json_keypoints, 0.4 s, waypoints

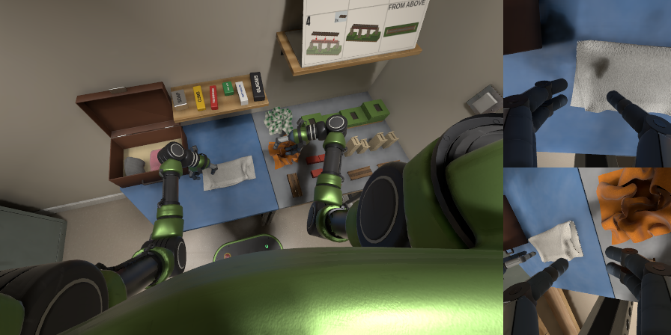R 488 -250 157, 13 48 -87, -22 -84 -50, 47, tips 0 -33 146, 12 31 147, -12 32 147. L 494 105 63, 0 -2 -100, 0 -100 2, 50, tips 0 34 146, 12 -33 147, -12 -33 147. Base. Camera 92 -15 939, 40 -10 -91, -24 -97 0
{"right": {"points": [472.6, -307.6, 260.4, 495.9, -221.4, 173.4, 481.0, -277.7, 139.7], "thumb": [0.0, -32.9, 145.7], "index": [11.5, 31.3, 146.7], "middle": [-11.5, 31.5, 146.8]}, "left": {"points": [494.0, 107.4, 183.0, 493.5, 70.5, 63.6, 493.7, 140.4, 62.4], "thumb": [0.0, 34.1, 145.8], "index": [11.5, -32.8, 146.6], "middle": [-11.5, -32.9, 146.8]}, "base": [0.0, 0.0, 0.000]}

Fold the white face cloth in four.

{"right": {"points": [472.5, -307.3, 260.5, 495.9, -221.0, 173.6, 480.9, -277.6, 139.7], "thumb": [0.0, -33.5, 145.8], "index": [11.5, 31.8, 146.8], "middle": [-11.5, 31.4, 147.0]}, "left": {"points": [495.2, 112.2, 153.2, 495.6, 76.4, 34.4, 495.8, 139.6, 32.2], "thumb": [0.0, 32.0, 146.3], "index": [11.5, -30.4, 146.7], "middle": [-11.5, -30.4, 146.8]}}
